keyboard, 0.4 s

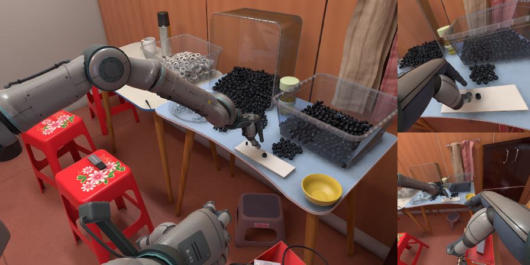R -51 378 292, -32 69 65, 89 -3 46, 93, tips 15 -10 122, 21 103 119, 4 105 123, -13 105 119, -28 101 98. L 160 626 799, 37 92 -13, -47 6 -88, 3, tips 15 -31 122, 16 -63 122, 6 -36 87, -9 -31 79, -18 -32 71. Camera 686, -4 58 81, 100 6 0

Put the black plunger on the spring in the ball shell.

L> a3 r4 w20 k5 q6 l3
